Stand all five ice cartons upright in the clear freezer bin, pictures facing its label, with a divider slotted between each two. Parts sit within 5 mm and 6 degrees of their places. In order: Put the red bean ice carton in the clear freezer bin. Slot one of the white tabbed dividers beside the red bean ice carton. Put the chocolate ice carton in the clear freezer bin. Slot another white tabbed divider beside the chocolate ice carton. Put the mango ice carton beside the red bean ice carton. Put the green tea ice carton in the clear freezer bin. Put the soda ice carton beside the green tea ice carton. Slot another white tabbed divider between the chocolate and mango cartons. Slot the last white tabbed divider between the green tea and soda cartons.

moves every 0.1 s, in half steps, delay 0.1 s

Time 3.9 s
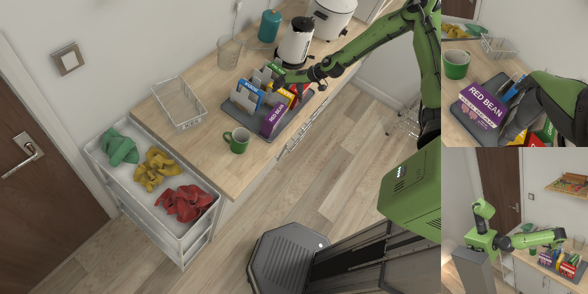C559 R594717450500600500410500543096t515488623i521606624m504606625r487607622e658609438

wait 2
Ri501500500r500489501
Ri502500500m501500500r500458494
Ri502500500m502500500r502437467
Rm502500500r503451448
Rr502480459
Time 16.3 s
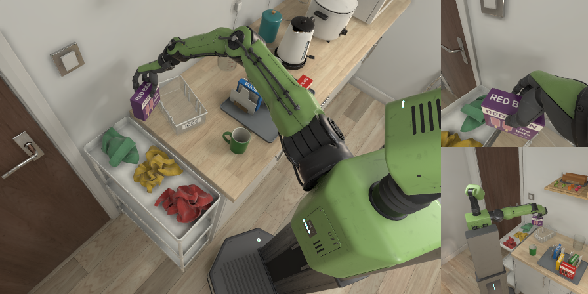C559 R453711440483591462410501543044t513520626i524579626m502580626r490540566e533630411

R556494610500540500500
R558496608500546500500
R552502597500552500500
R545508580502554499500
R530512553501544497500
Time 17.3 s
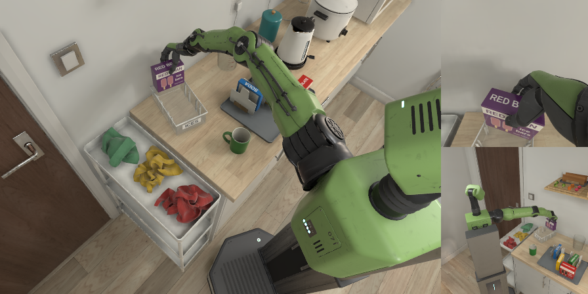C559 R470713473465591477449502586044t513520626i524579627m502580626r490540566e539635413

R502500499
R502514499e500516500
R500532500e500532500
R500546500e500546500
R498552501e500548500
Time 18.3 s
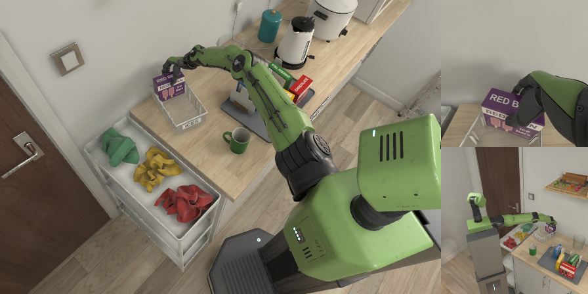C559 R470731473465591477449502586044t513520626i524579627m502580626r490540566e540651413

hold
hold
R503496497
hold
R500496500
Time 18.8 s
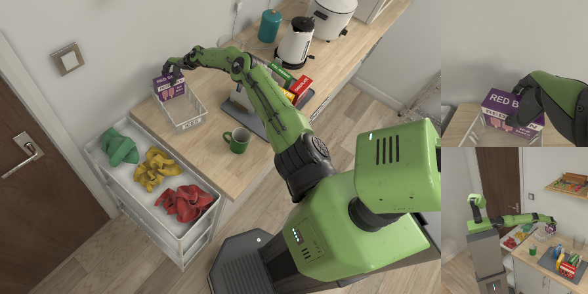C559 R470731473465591477449502586044t513520626i524579627m502580626r490540566e539653413

R497488505500502500500
R496482508
R497486503
hold
hold
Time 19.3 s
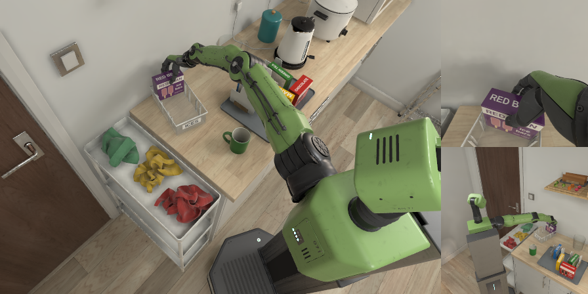C559 R469729474465591477449502586044t513520626i524579627m502580626r490540566e539652413

hold
hold
hold
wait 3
R500500500
R500512500e500518500
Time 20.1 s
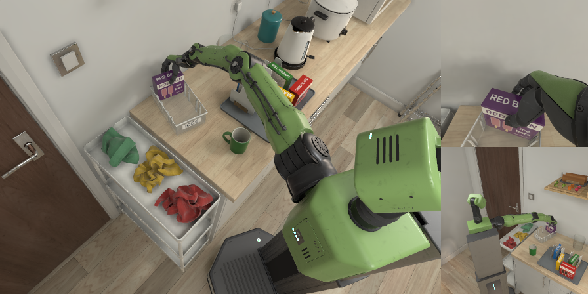C559 R469729474465591477449502586044t513520626i524579627m502580626r490540566e538652413

R500526500e500532500
R500534500e500540500
R500530500e500534500
R500514500e500520500
hold
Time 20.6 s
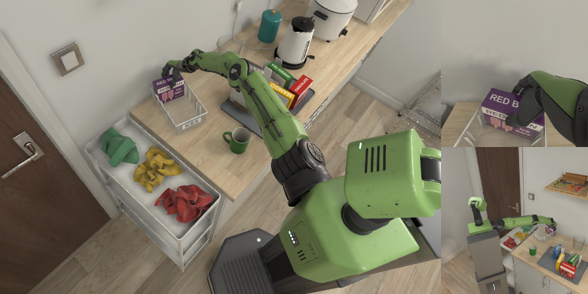C559 R469736474465591477449502586044t513520626i524579626m503579625r490540566e539659413

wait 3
R501502497t501511499i500495500m500495499
Rt500504500i500498500m500498500
Rt500499500i500501500m500501500
R500500500498500501500t500498500i500502500m500502500
Rt500497500i500503500m500503500
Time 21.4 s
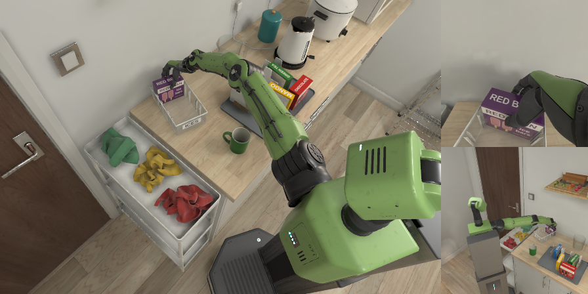C559 R469736474465591478449502586047t513518626i524580627m503581626r490540566e538660413

Rt500496500i500504500m499504500
Rt501487498i500509499m501512500
Rt501486498i499509499m503516500
Rt501491499i499504499m503508500
Rm502499499
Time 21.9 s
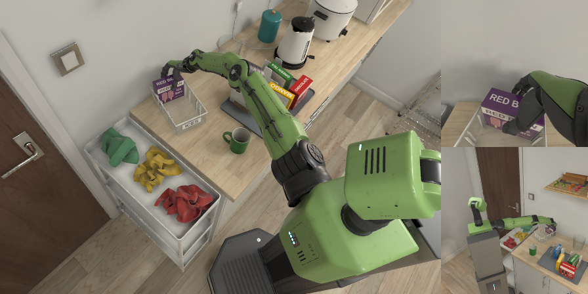C559 R469736474464591477450502586073t514505625i524590626m504595626r490540566e539660413

Rt501500500m501494500
Rt501501500i500499500m501494500
hold
hold
R500492500e500492500
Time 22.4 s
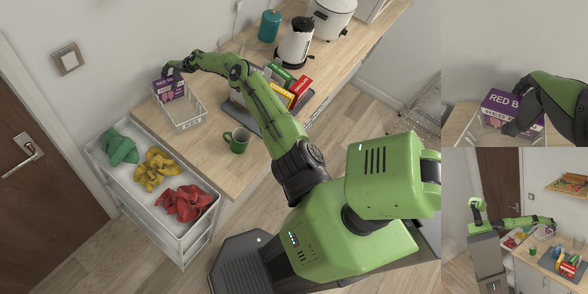C559 R469736474464591477450502586070t515504625i523589626m506589625r490540566e539660413

R500478500e500478500
R499460498e500464500
R501448497e498454501
R501442497e497452499
R501446497e498452501
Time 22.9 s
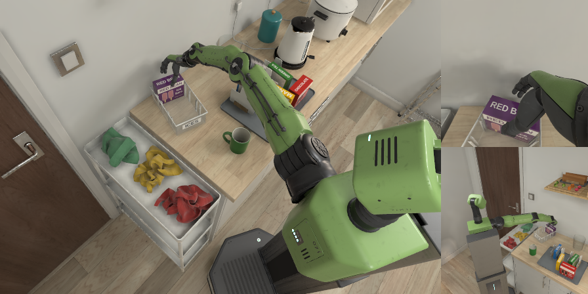C559 R469727474465591477449502586069t515504625i523589626m506589625r490540566e538653413

R501452497e500454500
R501454497e500456500
R503460497e503456501
R501472497e504466501
R501490497e503482501
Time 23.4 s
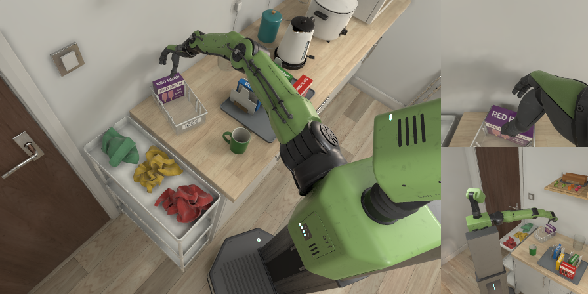C559 R469716474465591477449502586069t515504625i523589626m506589625r490540566e538641413

hold
hold
hold
hold
B499500497
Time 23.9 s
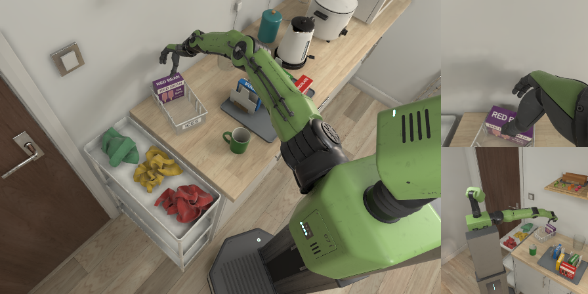C559 R469715474464591477450502586069t515504625i523589626m506589625r490540566e539639413

B495500487
B488500471
R508498504 B482501454
B476501441
R510498504 B473502432
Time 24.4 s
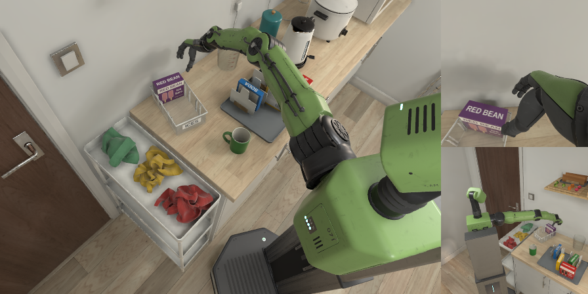C559 R491715487463591480458502591069t515504625i523589626m506589625r490540566e551639418

R504498500 B471502429
B472502431
B474502438
B479501448
B484501462
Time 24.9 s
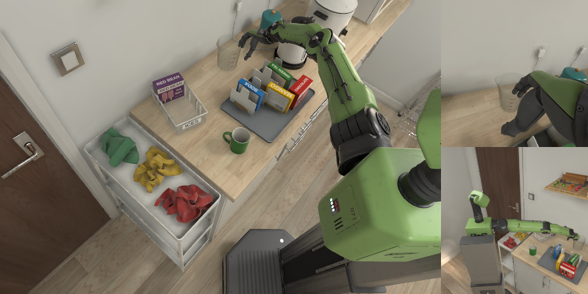C559 R556715510459590490481502598069t515504625i523589626m506589625r490540566e597639428

R492500499 B491500478
R490500498
R487500498
R492500499
hold
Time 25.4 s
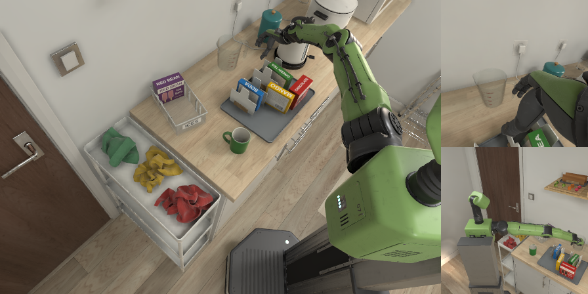C559 R569715512458591492487502599069t515504625i523589626m506589625r490540566e610639429

hold
hold
hold
hold
R489500491500490497500t500501500i500497500m500497500
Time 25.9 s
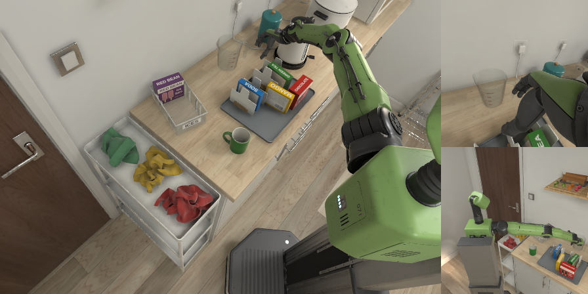C559 R570715512458591493487502599069t515504625i523589626m506589625r490540566e610639429

R479498478502476496500t500510500i500489500m500488500
R466498466502460493500i500489500m500488500
R458496454503448492500t500509500i500489500m500488500
R457496447505442490500t500509500i500488500m500487500
R463496445505440490500t500510500i500487500m500488500
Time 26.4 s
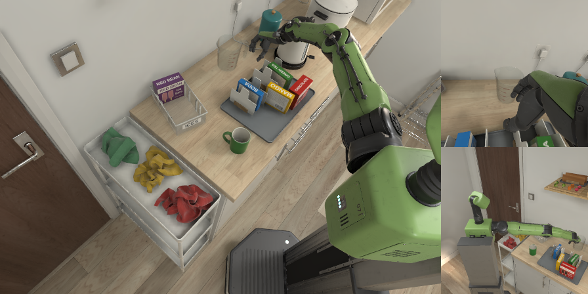C559 R563715504467593483457502590045t515515625i523575626m506574626r490540566e609638429

R472494445506440492500t500510500i500492500m500494500
R477494449508440494500t500511500i500494500m500495500
R483494449508440494500t500504499i500497499m500496499
R484492451509440495500t500503500i500498500m500498500
R487492451509440495500t500503499i500498499m500498499
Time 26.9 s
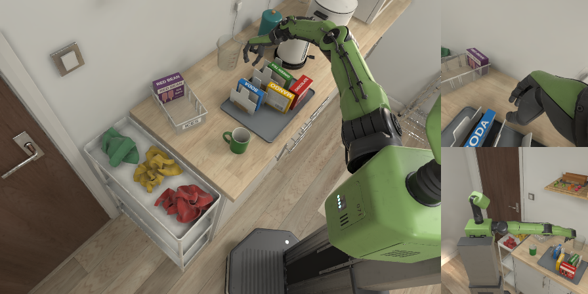C559 R557714491486596477417501555019t515528624i523562625m506562625r490540566e607637429

R489492454510442497500t500509498i500496499m500497499r500500498
R494492456510442497500t500502500i500499500m500499500r500501500
R496490456512440498500t500504499i500498500m500498500r500500499
R498490457510440499500t500498501i500502501m500502501r500500501
R497490460511440501500
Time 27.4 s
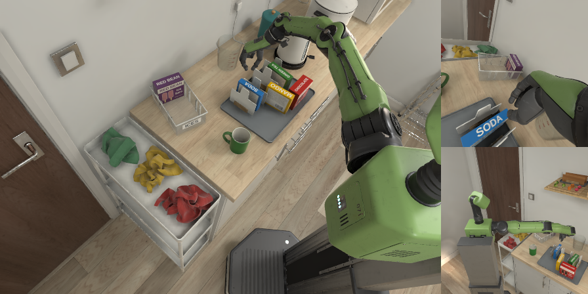C559 R555712479500599483400501504011t515534624i523560625m506560625r490540565e603634429

R496490461510440502500
R496488464510440502500i500501500m500501500
R497490466510442505500
R496490467510442505500
R497490469508442506500
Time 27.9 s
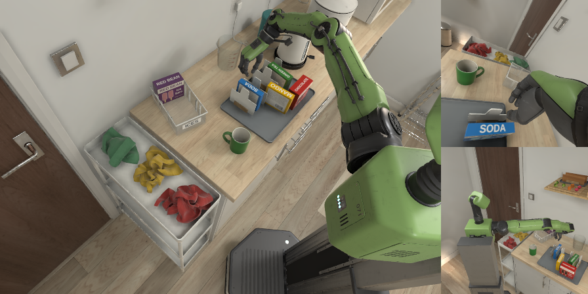C559 R554710471503600494412500453016t515532624i523562625m506562625r490540566e598631429

R495490470508444506500
R496494477505458506500
R497496484503472503500
R499498493501486502500
hold
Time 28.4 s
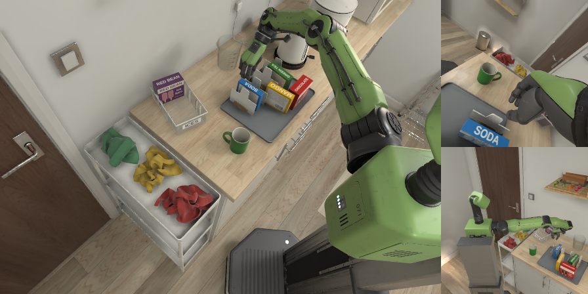C559 R553708465500600500436500423016t515532624i524562625m506562625r490540566e593628429

R502500499
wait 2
R500508500e500508500
R500524500e500524500
R500540500e500538500
R498552501e500546500
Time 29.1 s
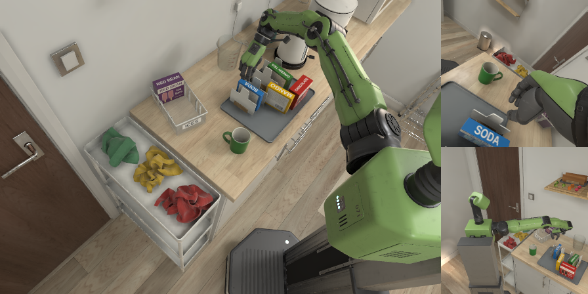C559 R553710465500600500437500423016t515532624i524562625m506562625r490540566e592631429

R498556501e501548502
R500554500e500548500
R500548500e500546500
R498546501e500546500
R498540501e500544500
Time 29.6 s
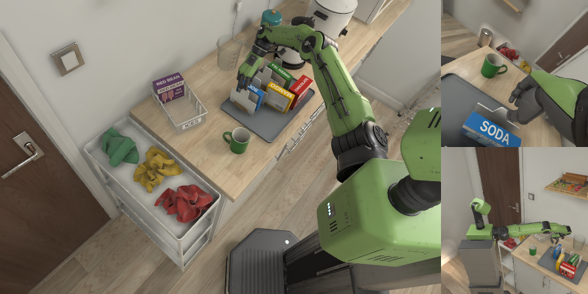C559 R553724465500600501436500423016t515532624i524562625m506562625r490540566e593643429

R498530501e497540500
R498514501e497522500
hold
hold
hold
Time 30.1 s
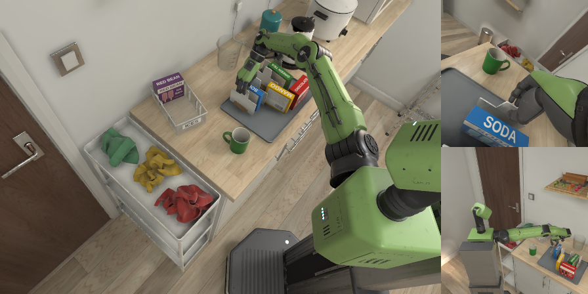C559 R553730465500600500437500423016t515532624i524562625m506562625r490540566e592651429

hold
Rt500505500i498497500m499497500
Rt502514496i498494498m499494497
Rt502515495i499494498m499494497
Rt502514495i499494498m499494497
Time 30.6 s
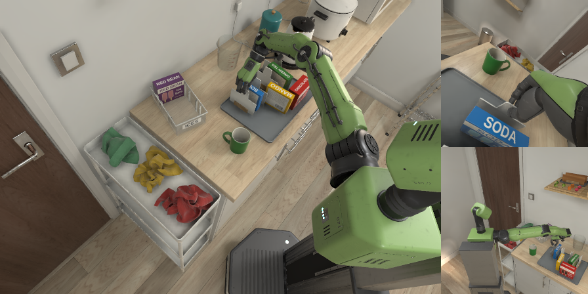C559 R553730465500600500437500423002t516541623i522558624m505558624r490540566e592651429

Rt502512495i499494498m499494497
Rt502513494
Rt501514493
Rm500494497
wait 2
R500496500
R500488500e500488500
R500474500e500474500
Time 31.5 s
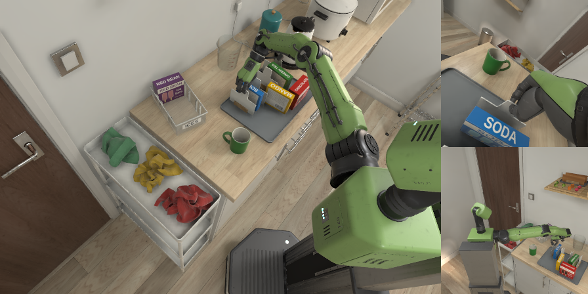C559 R553730465500600500437500423000t516544621i521557624m503557623r490540566e592651429

R500460497e500462500
R500450497e500454500
R500442497e497452500
R502442499e497452500
R502450499e500454500
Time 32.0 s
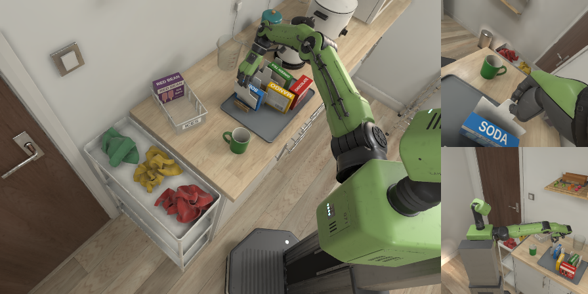C559 R553720465500600499437499422000t517545621i521558624m503556623r490540566e592641429

R500454497e500454500
R500454497e500454500
R500452497e500454500
R502452499e500454500
R502450499e500454500
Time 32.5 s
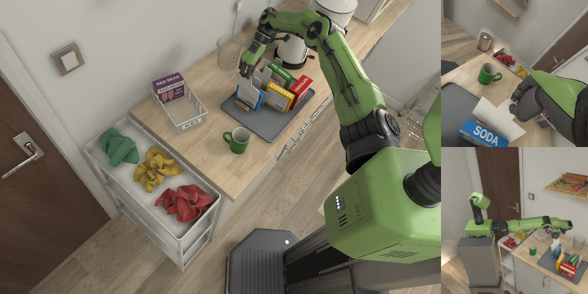C559 R553707465500600499437499422000t517545621i521558624m503556623r490540566e592628429

R502452499e500454500
R500454497e500454500
R500458497e500456500
R500468497e503460500
R500482497e503476500
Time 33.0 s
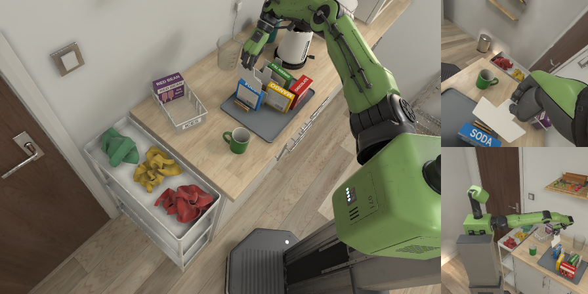C559 R553695465500600500437500423000t517545621i521558624m503556623r490540566e592616429

R502494499
hold
hold
hold
hold
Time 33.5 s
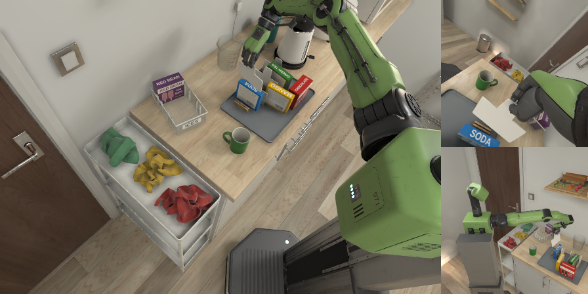C559 R553693465500600500437500423000t517545621i521558624m503556623r490540566e593613429

Ri500503500
Ri499503500
Ri499503500
Rt500510495i500503500
Rm500494497
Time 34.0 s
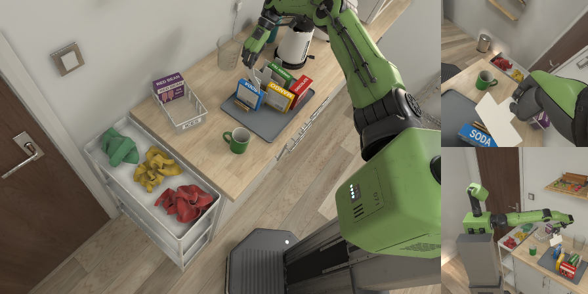C559 R553693465500600500437500423000t518548619i520564625m503556622r490540566e592613429

Rt499509495i502499499
hold
hold
hold
B503500505
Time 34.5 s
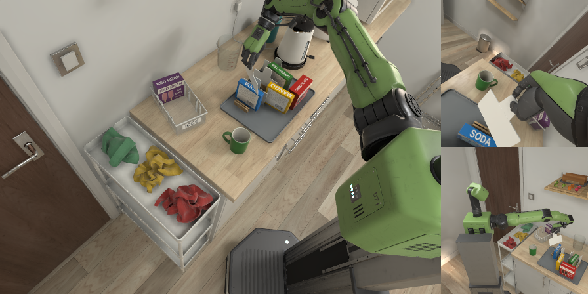C559 R553693465500600500437500423000t518550618i522567625m502555622r490540566e592613429

B513500519
R496500498 B524501538
B531501550
R481502495 B530502549
B522501535
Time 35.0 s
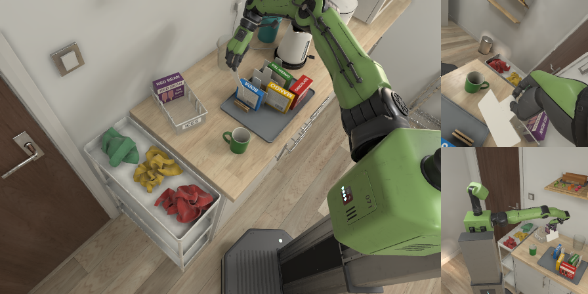C559 R532693459499600500443499418000t518550618i522567625m502555622r490540566e574613426

B509500516
R522494505
hold
hold
hold
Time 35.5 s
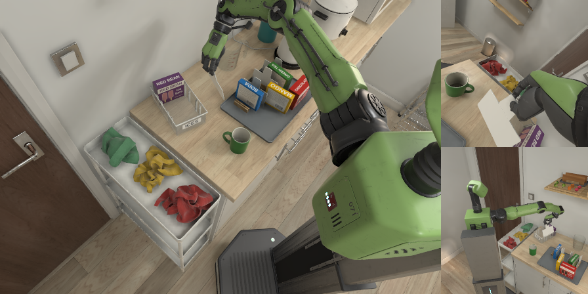C559 R517692454500600500449500414000t518550618i522567625m502555622r490540566e560613423

hold
hold
R506498499
hold
hold
